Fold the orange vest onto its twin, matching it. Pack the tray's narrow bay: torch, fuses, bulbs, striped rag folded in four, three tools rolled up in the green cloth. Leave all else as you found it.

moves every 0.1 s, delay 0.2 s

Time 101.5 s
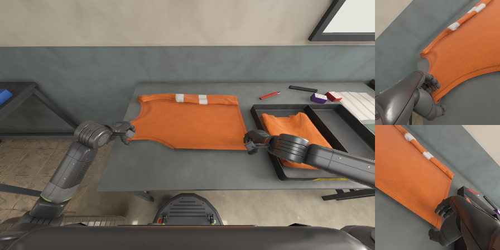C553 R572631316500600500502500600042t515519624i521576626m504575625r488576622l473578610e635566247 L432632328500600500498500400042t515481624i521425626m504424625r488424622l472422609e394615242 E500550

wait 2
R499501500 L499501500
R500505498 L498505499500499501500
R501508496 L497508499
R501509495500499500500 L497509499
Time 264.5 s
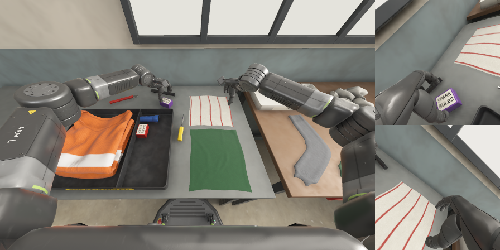C553 R552605380500600510500490600073t515503624i524590625m506591625r490540566l478539560e610560296 L467619398502600505457505410070t515496625i524410626m506411625r490460566l479461560e413554311 E500550

hold
L499502498
L499505498
L500508498
L500511499
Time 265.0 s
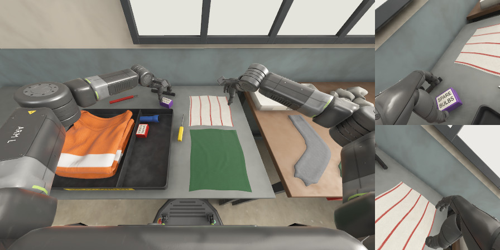C553 R552605380500600510500490600073t515503624i524590625m506591625r490540566l478539560e610560296 L466619398502600505457505410070t515496625i524410626m506411625r490460566l479461560e412554311 E500550

L500515499e505506501
L499517499
L499516498500501500500
L499513498
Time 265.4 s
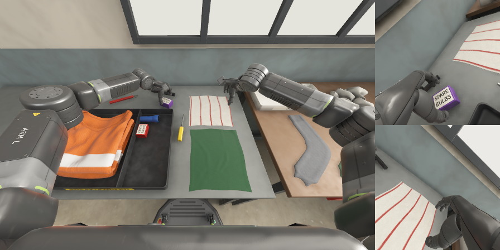C553 R552605380500600510500490600073t515503624i524590625m506591625r490540566l478539560e610560296 L466624398502600505457505410070t515496625i524410626m506411625r490460566l479461560e413556311 E500550

L499509499
L500506499
L500504499
hold
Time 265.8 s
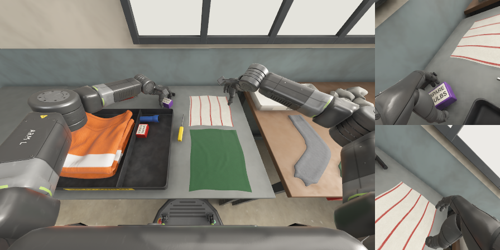C553 R552605380500600510500490600073t515503624i524590625m506591625r490540566l478539560e610560296 L466630398502600504456505410070t515496625i524410626m506411625r490460566l479461560e414559311 E500550

hold
hold
Lt500496500i500504500m500506500
Lt500490500i500509500m500511500
Lt500489500i500510500m500512500
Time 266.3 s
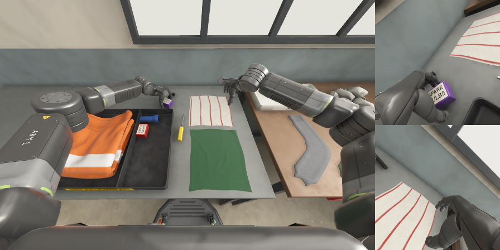C553 R552605380500600510500490600073t515503624i524590625m506591625r490540566l478539560e610560296 L466631398502600504456505410068t515495625i524411626m506412625r490460566l479461560e415560311 E500550

Lt500490500i500510500m500512500
Lt500490500i500512500m500511500
Lt500501500i500504500m500501500
Lt500497499i500499499m500501499r500499499l500500499
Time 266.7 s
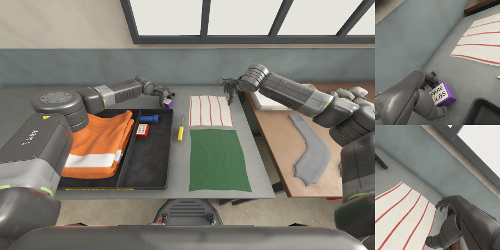C553 R552605380500600510500490600073t515503624i524590625m506591625r490540566l478539560e610560296 L466631398502600504456505410046t515485625i524423626m506425626r490460566l479461560e415560311 E500550

Lt501491498i499500499m500502498r500500497l500500497
Lt501488498i499502499m500504498l501500497
Lt500490499i499504500m500505499r500500497
Lt500489499i500507499m500508498r500500497l501499498
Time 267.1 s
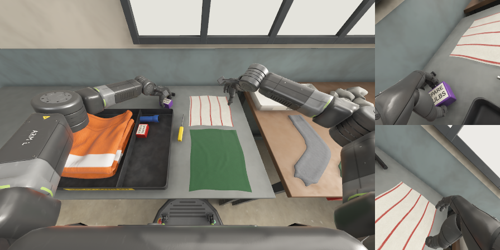C553 R552605380500600510500490600073t515503624i524590625m506591625r490540566l478539560e610560296 L466631398502600504456505410045t515484624i524424625m506424625r490460564l478461558e415560311 E500550

Lr500500497l501500498
Lm500508498r500500497l500500498
Lt500488498r500500497l500500498
hold
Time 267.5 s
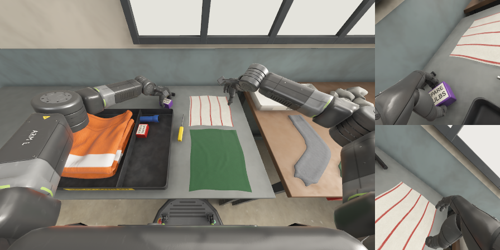C553 R552605380500600510500490600073t515503624i524590625m506591625r490540566l478539560e610560296 L466631398502600504456505410044t515484624i524425625m506426625r491460560l479461555e415560311 E500550

Li499505500m500507499r500499498l500499498
hold
hold
Li500505499r499499499l500499499
hold
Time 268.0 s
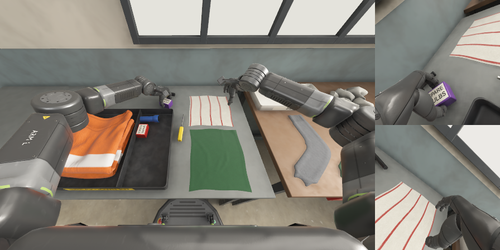C553 R552605380500600510500490600073t515503624i524590625m506591625r490540566l478539560e610560296 L466631398502600504456505410044t515484624i524425626m507426626r491460558l479460552e415560311 E500550

hold
Lr500499499
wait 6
L500493498
L500487498
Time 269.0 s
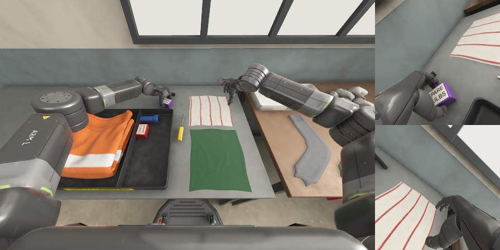C553 R552605380500600510500490600073t515503624i524590625m506591625r490540566l478539560e610560296 L466631398502600504456505410044t515484624i524425625m507426626r490458556l478459551e415560311 E500550

L499480498
L499475497
L499468495
L498464491500499500500e488477497
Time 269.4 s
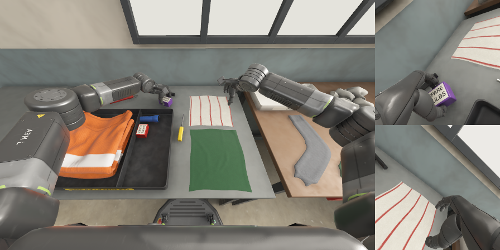C553 R552605380500600510500490600073t515503624i524590625m506591625r490540566l478539560e610560296 L466626398502600505456505410044t515484624i524425625m507426626r490458556l478459551e413558311 E500550

L495468481501496500500
L492476471500494500500
L491484465500493500500
L490488463500493500500
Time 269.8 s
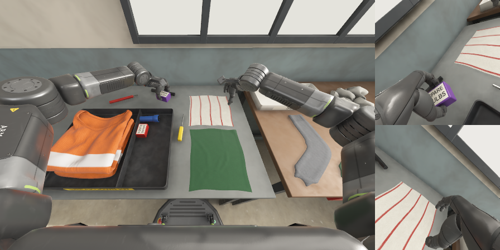C553 R552604380500600510500490600073t515503624i524590625m506591625r490540566l478539560e610560296 L465614393502600505459506409044t515484624i524425625m507426626r490458556l478459551e408549309 E500550

L490491462500492500500
L490492461499492500500e476492482
L490493461499492500500e479493483
L490495461499492500500e479495482
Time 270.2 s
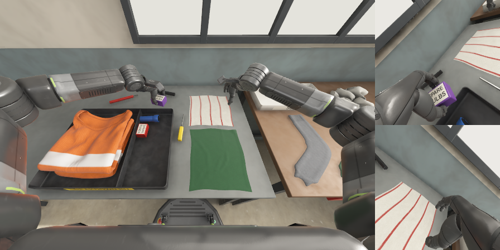C553 R552604380500600510500490600073t515503624i524590625m506591625r490540566l478539560e610560296 L461609379501600506469506405044t515484624i524425625m507426626r490458556l478459551e396544302 E500550

L490497462500493500500e480499482
L490499462500493500500e482500483
L489500462499493500500
L489501461499493500500
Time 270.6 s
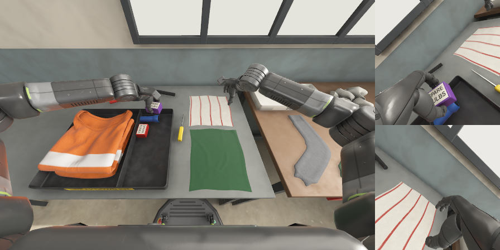C553 R552605381500600510500490600073t515503624i524590625m506591625r490540566l478539560e610560296 L457608364501600506479506402044t515484624i524425625m507426626r490458556l478459551e388543295 E500550

L489502461499493500500t502488499m499508498r500499499
L490503461499493500500
L490504462500494500500
L489505462500494500500e487503482
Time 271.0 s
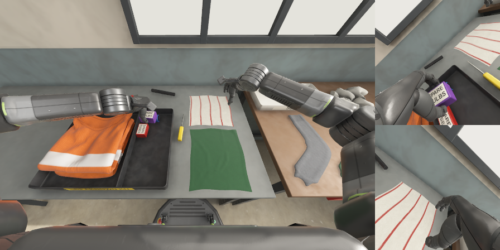C553 R552604381500600510500490600073t515503624i524590625m506591625r490540566l478539560e610560296 L452609346501600506490506401044t516484625i524425625m506426626r490457556l478459551e379544285 E500550

L489507462499494500500t500487498m500507498
L489510464499494500500
L491519470
L493526478500498501500
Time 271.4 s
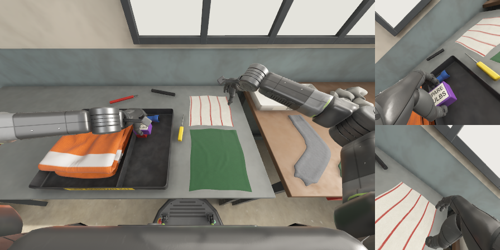C553 R552605381500600510500490600073t515503624i524590625m506591625r490540566l478539560e610561296 L448612332500600506498506400044t516484625i524425625m506426626r490457556l478459551e374547278 E500550

L495528487
L498525494t499488498
L499520498e502507503
L500514498e503504504
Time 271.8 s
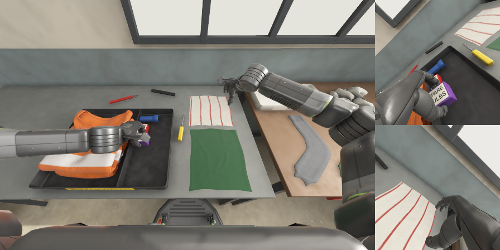C553 R552605381500600510500490600073t515503624i524590625m506591625r490540566l478539560e610561297 L446623326500600506500506400044t516484625i524425625m506426626r490457556l478459551e373553276 E500550

L500507499
L501502499
hold
hold
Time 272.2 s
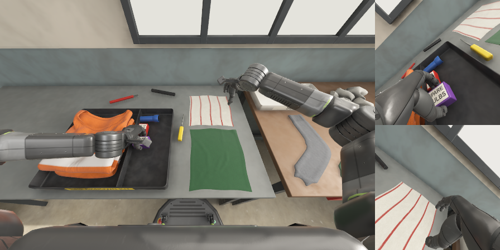C553 R552604381500600510500490600073t515503624i524590625m506591625r490540566l478539560e610560296 L446627326500600506500506400044t515484624i524425625m506426626r490457556l478459551e374553277 E500550

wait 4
L501498500
hold
hold
L500499499
hold
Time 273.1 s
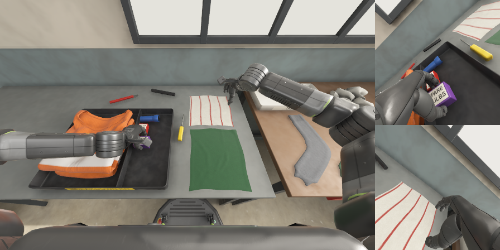C553 R552604381500600510500490600073t515503624i524590625m506591625r490540566l478539560e610560296 L446627326500600506500506400044t515484624i524425625m506426626r490457556l478459551e374553278 E500550

L500500498
L500502499
L500503499
L500503499
L500503499500500499500
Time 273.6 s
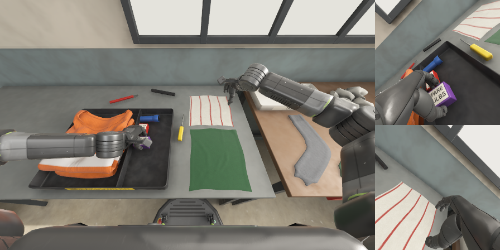C553 R552604381500600510500490600073t515503624i524590625m506591625r490540566l478539560e610560296 L446627326500600505500505400044t515484624i524425625m506426626r490457556l478459551e374554277 E500550

L500503499
L500503499
L500499499
hold
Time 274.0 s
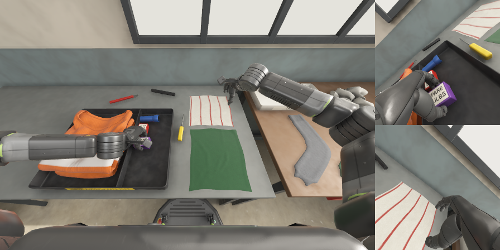C553 R552604381500600510500490600073t515503624i524590625m506591625r490540566l478539560e610560296 L446629326500600506500506400044t515484624i524426625m506426625r490457556l478459551e374555277 E500550

hold
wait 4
L500499498
L500499496
L500499495
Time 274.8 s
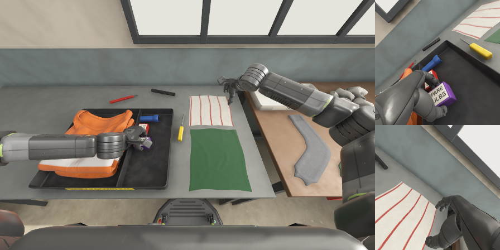C553 R552604381500600510500490600073t515503624i524590625m506591625r490540566l478539560e610560296 L446629326500600505500505400044t515485624i524426625m506426625r490457556l478459551e374555277 E500550

L501499495
L501500496500500501500
L501502497
L500503498
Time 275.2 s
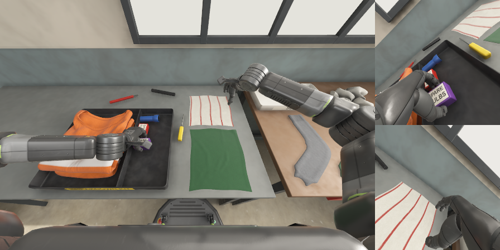C553 R552604381500600510500490600073t515503624i524590625m506591625r490540566l478539560e610560296 L446629325500600505500505400044t515484624i524426625m506426625r490457556l478459551e374555277 E500550

L500503498
L500503499
L500499499
hold
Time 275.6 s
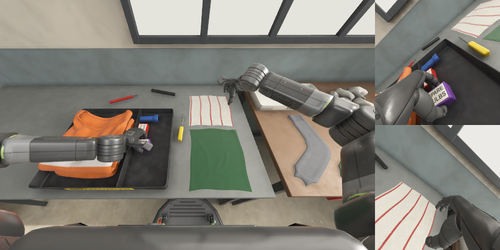C553 R552604381500600510500490600073t515503624i524590625m506591625r490540566l478539560e610560296 L446630324500600505500505400044t515484624i524425625m506426625r490457556l478459551e374556277 E500550

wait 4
Lt499489499i500503500
Lt500495500i500501500m500503499
Lt500501500i500500499m500499500
Li500499500
Lt500501500i500498500m500498500
Lt500502500i500498500m500498500
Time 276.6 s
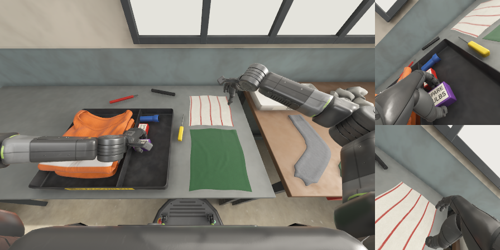C553 R552604381500600510500490600073t515503624i524590625m506591625r490540566l478539560e610560296 L446630324500600505500505400047t515486624i524424625m506425625r490457556l478459551e374556277 E500550

Lt500503500i500497500m500497500
Lt500502500i500497500m500496500r500501501l500501501
Lt500499500r500501502
Lt500499500l500500501
hold
Lr500500502l501500502
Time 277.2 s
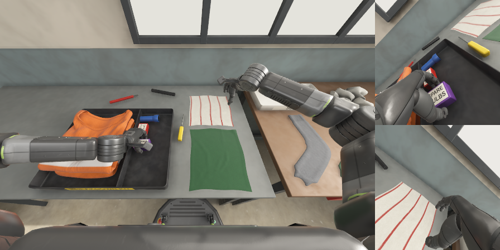C553 R552604381500600510500490600073t515503624i524590625m506591625r490540566l478539560e610560296 L446630324500600505500505400053t515488624i524420625m506420626r490458557l478459552e374556277 E500550

Lr500502503l500500502
Lt500499500r500503504l501502503
Lr500502503l501502503
Ll501501503
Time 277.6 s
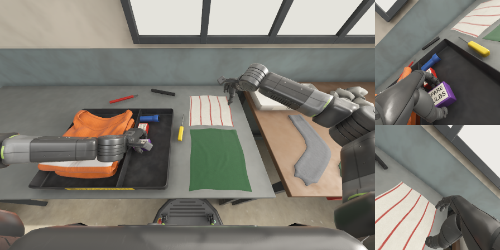C553 R552604381500600510500490600073t515503624i524590625m506591625r490540566l478539560e610560296 L446630324500600505500505400053t515488624i524420625m506420626r490460560l478459554e374556277 E500550

Lr500500502
Ll500500502
L500498499r500500502l500500502
L500494498r500499501
L500489498r500499501l500500501
L500483499r500499501
